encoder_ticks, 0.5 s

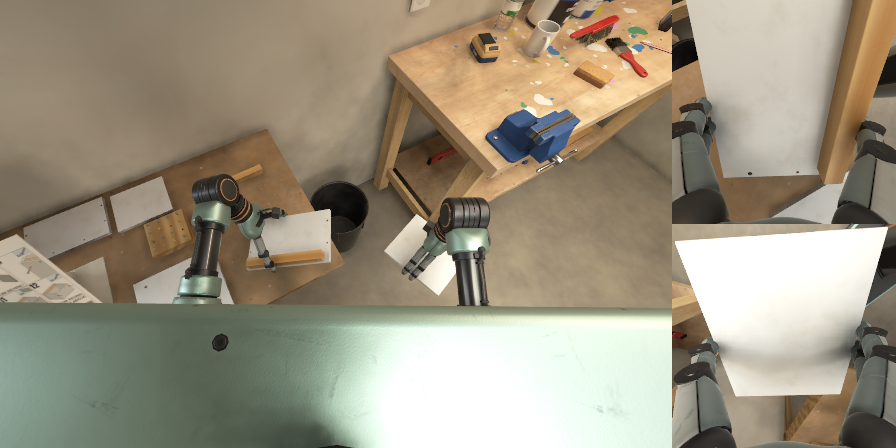R joints -11 1 112 1 -100 -138, 365 -241 119, 3 0 -100, -74 67 -2, 126, tips 0 -81 142, 12 81 142, -12 81 143. L joints 0 3 96 27 -101 4, 399 165 111, -9 -39 -92, -100 1 10, 126, tips 0 82 140, 12 -82 142, -12 -82 142. Torso joints 851. Base. Camera 114 1 830, 42 0 -91, 1 -100 0
1928,2061,3324,2063,916,483,126,0,-81,142,12,81,142,-12,81,143,2053,2084,3142,2350,896,2097,126,0,82,140,12,-82,142,-12,-82,142,851,0,0,2048

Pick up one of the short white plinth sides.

1927,2061,3325,2063,915,483,126,0,-37,151,12,50,151,-12,51,152,2082,2033,3050,2094,960,2105,126,0,35,150,12,-39,151,-12,-39,151,851,0,0,2048
